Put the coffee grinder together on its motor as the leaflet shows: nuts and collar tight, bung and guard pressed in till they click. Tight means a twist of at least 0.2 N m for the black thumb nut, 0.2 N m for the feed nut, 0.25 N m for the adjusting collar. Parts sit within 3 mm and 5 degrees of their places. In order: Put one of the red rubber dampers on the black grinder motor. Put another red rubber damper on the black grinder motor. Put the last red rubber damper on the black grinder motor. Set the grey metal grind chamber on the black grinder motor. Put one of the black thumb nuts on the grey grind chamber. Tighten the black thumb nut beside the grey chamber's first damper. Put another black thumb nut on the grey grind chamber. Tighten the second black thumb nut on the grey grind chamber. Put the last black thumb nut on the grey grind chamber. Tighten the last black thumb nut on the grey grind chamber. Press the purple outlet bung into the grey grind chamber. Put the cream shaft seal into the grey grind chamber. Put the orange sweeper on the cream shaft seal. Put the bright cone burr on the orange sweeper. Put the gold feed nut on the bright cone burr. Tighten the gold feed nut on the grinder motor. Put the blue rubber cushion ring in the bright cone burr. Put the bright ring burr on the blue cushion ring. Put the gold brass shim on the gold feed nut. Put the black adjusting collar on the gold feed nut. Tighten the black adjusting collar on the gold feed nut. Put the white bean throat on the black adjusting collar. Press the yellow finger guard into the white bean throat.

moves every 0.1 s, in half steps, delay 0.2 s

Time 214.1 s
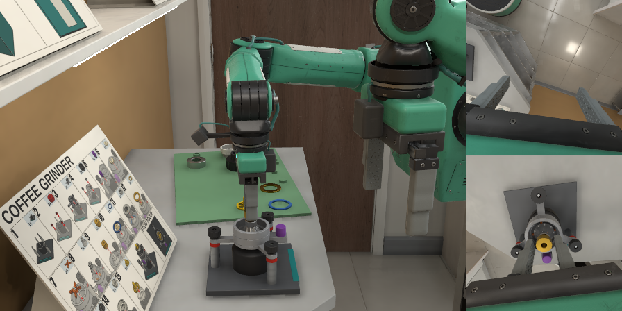C520 R504613484501600501474499596033e509557577 L542566390500600500513500401110e624552379

R502498502500376502500
R502498502500378502500
R502498502500376500500
R502498502500376500500
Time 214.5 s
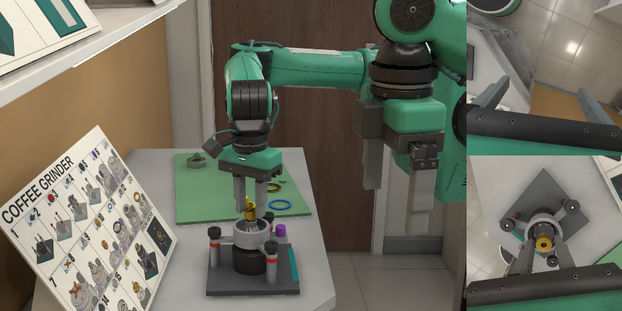C520 R504613484500600500408500540033e509560577 L542566390500600500513500401110e624552379

R502498502500378500500
R502498502500376500500
R502498502500376500500
R502498502500376502500
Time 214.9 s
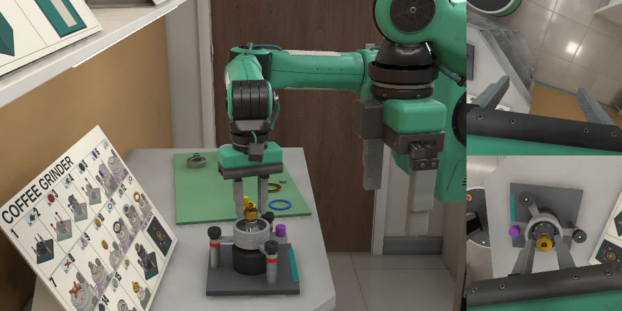C520 R504613484500600500411500454033e509561577 L542566390500600500513500401110e624552379

R502498502500376502500
R502498504500376500500
R502498504502376500500
R502498502502378500500
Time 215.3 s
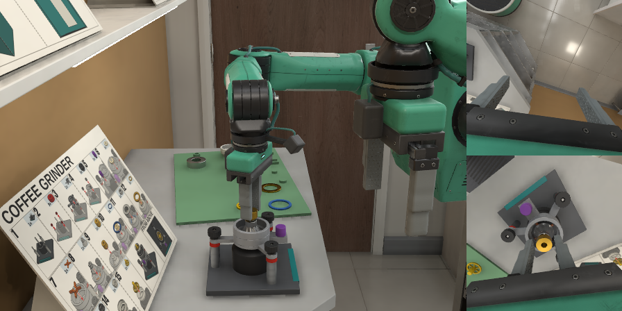C520 R504613484500600500480500402033e508563577 L542566390500600500513500401110e624552379

R502498502500378500500
R502498502500394500467
R502498502500474500500
R502498502500564500500
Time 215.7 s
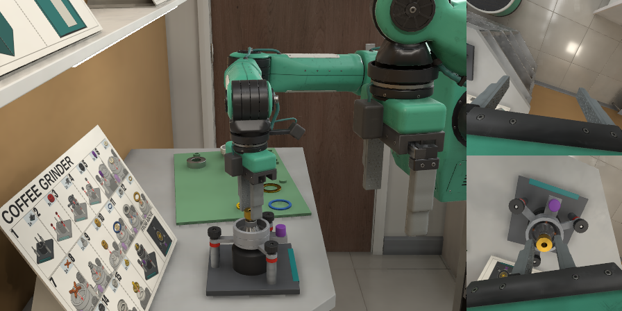C520 R504613484500600500563500422033e508564577 L542566390500600500513500401110e624552379

R502498502500614500500
R502498502500624500500
R502498502500624500500
R502500502500624500500
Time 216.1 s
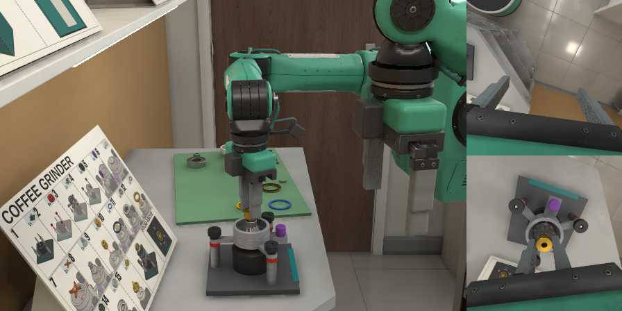C520 R504613484500600500524500403025e509563577 L542566390500600500513500401110e624552379

R502500502500624500500
R502500502500626500500
R502500502500624500500
R502500502498622500500
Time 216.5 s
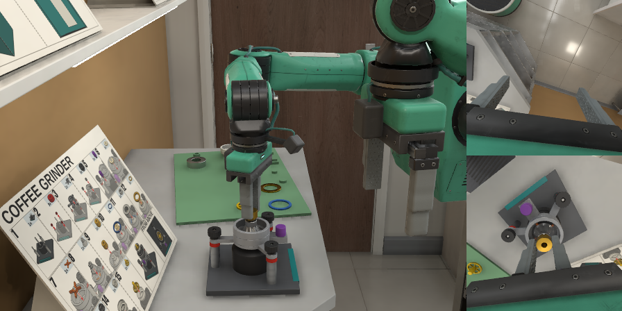C520 R504613484500600500439501421025e509562577 L542566390500600500513500401110e624552379

R502500502498624500500
R502500502500624500500
R502500502500622500500
R502500502500622500500
